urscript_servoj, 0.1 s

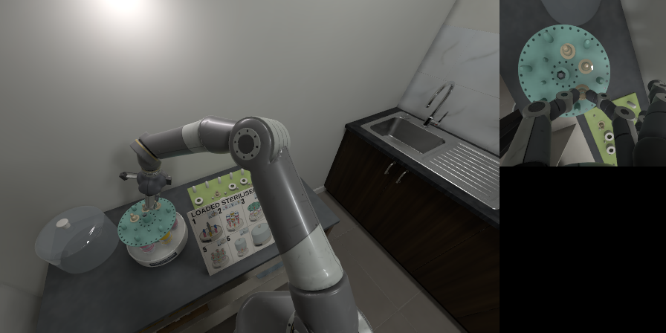R joints -19 49 42 80 -42 59 45, 505 528 240, -1 25 -97, 100 4 0, 9, tips 0 -17 176, 30 115 164, 0 15 178, -30 119 162. Torso joints 853. Base. Camera 22 156 905, 71 -1 -70, -2 -100 0
servoj([-0.3382, 0.8520, 0.7375, 1.4043, -0.7361, 1.0373, 0.7792])
rq_move(241)
set_thumb([0.000, -0.017, 0.176])
set_index([0.030, 0.115, 0.164])
set_middle([0.000, 0.015, 0.178])
set_ring([-0.030, 0.119, 0.162])
set_torso([0.853])
set_base([0.000, 0.000, 0.0000])

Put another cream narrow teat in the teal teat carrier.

servoj([-0.3415, 0.8561, 0.7368, 1.4047, -0.7363, 1.0279, 0.7837])
rq_move(255)
set_thumb([0.000, -0.016, 0.175])
set_index([0.030, 0.116, 0.164])
set_middle([0.000, 0.011, 0.176])
set_base([0.000, 0.000, 0.0005])
